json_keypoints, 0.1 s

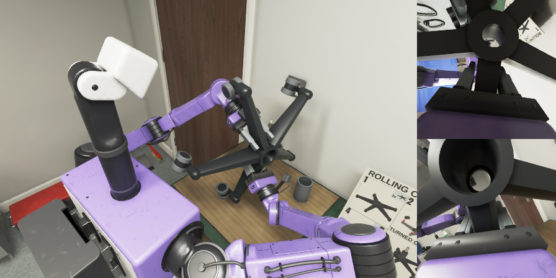R 474 -60 303, 37 85 39, 91 -26 -32, 41. L 461 -112 411, -8 -86 -51, 91 -27 31, 49. Base. Camera -94 -414 904, 57 55 -62, 68 -74 -3
{"right": {"points": [429.8, -161.1, 256.4, 446.6, -51.9, 312.3, 501.9, -67.4, 293.0]}, "left": {"points": [470.4, -9.3, 472.5, 492.7, -121.2, 421.6, 429.6, -102.8, 400.4]}, "base": [0.0, 0.0, 0.000]}

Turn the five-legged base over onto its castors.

{"right": {"points": [428.4, -160.3, 258.5, 463.2, -56.4, 308.5, 482.1, -61.7, 302.0]}, "left": {"points": [467.8, -6.3, 473.9, 498.9, -120.4, 425.5, 419.0, -97.0, 398.3]}}
